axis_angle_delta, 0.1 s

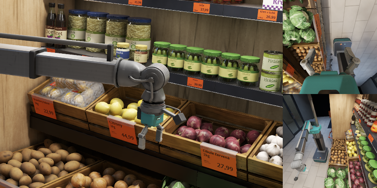R 877 309 1240, 0 0 -100, 0 -100 0, 70. Camera 1560 -722 1711, -56 79 -25, 81 59 6

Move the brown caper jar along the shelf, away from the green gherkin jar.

stay
